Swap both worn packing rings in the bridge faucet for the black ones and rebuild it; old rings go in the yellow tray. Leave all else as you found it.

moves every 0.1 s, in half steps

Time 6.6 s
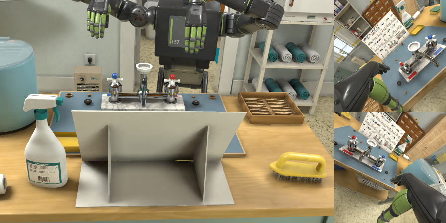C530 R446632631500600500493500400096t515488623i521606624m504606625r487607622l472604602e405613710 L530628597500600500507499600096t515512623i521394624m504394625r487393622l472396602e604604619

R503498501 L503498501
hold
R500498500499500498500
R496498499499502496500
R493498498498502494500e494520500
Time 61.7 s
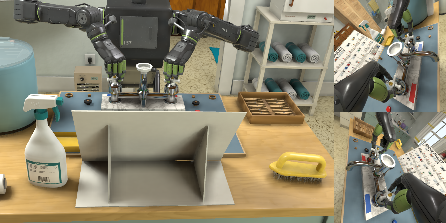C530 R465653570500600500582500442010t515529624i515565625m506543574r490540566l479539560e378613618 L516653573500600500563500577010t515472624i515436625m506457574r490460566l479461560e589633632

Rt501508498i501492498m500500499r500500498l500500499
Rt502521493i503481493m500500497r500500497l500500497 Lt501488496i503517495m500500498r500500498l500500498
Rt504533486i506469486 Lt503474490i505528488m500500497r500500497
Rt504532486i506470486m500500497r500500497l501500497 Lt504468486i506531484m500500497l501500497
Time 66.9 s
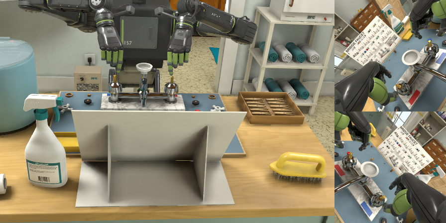C530 R465643570500600499543500410027t515518625i515575626m506544574r490540566l479539559e383602620 L516643573501600500525500597027t515482624i515425626m506456574r490460566l479461560e584624630

hold
L501498502
hold
Lt500503501i500495501m500500504
Lt500512502i502486502m499498521
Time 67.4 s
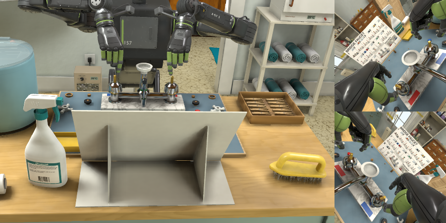C530 R465643570500600500543499410027t515518625i515575626m506544574r490540566l479539559e383603620 L516643573500600500525500597027t515482624i515425626m506456574r490460566l479461560e584624630

Lt500522501i505476500m498477542
Lt500525498i506477498m500445545
Lt500519497i506484497m501446530
Li504492498m502463511
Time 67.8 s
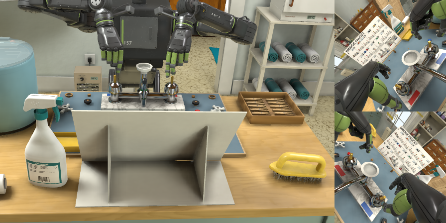C530 R465643570500600500543499410027t515518625i515575626m506544574r490540566l479539559e383603620 L516643573500600500525500597079t515505625i520399626m505423622r490460566l479461560e584624630

Lm501482500
Lm500491499
hold
hold
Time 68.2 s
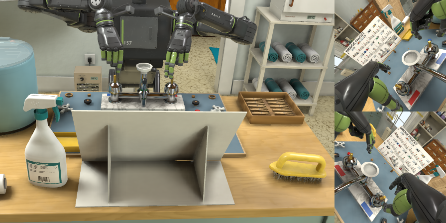C530 R465643570500600500543499410027t515518625i515575626m506544574r490540566l479539559e383603620 L516643573500600500525500597096t515512623i523394624m506394625r490460566l479461560e584624630

Rt500497501i501504501m500500505
Rt500488501i502513501m499505523
Rt500478500i505522500m498527544
Rt500475498i506522499m497552545
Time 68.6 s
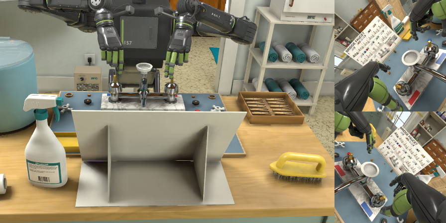C530 R465643570500600500543499410056t515503626i518592627m504555608r490540566l479539559e383603620 L516643573500600500525500597096t515512623i523394624m506394625r490460566l479461560e584624630

Rt500481497i506518497m498553528
Ri505510498m503539508
Rm503519500
hold
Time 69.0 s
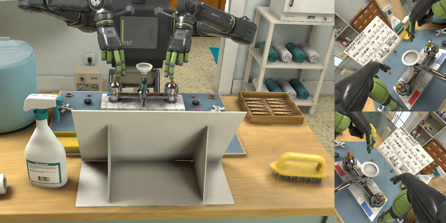C530 R465643570500600500543499410096t515488623i524605624m506605625r490540566l479539559e383603620 L516643573500600500525500597096t515512623i523394624m506394625r490460566l479461560e584624630

Rm501503500
hold
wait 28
R499522503t500506502i500496501m500496500 L501522502t500493501i500503501m500504500
R498544501t500517502i500488501m500488500 L500544500t500484501i500512501m500512500
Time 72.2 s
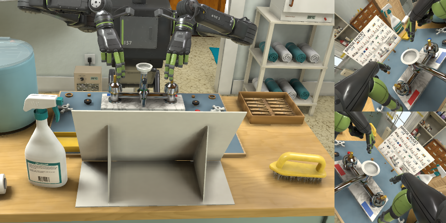C530 R465645570500600499543499410096t515489623i524603625m506606625r490540566l479539559e382603620 L516645573500600500525500597096t515511623i523395624m506394625r490460566l479461560e585625630

R498554501 L500554500t500484501m500512500
R500552500i500493499m500489500e498514494 L498552501t500489500i500512500m500512500
R501546502t500501499i500495499m500495500 L499546503i500503500m500505500
R501538502t500501500i500497500m500495500 L501538504i500505500m500505500
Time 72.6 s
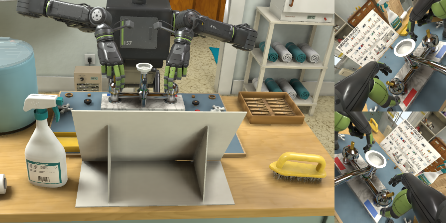C530 R465657569500600500543500410072t515504625i524590626m506592626r490540566l479539559e381607618 L516657573500600500525500597071t515495624i523409626m506409625r490460566l479461560e586631630

R499528503t500502500i500501500m500499500 L501526502
R499518503t501510500i500498500m500496500r500500499l500501499 L501518502
R498506501t500502500i500499500m500499500r501500500l500501500
Rt500508500i500494500m500495500r500500498l500501499 L499502503
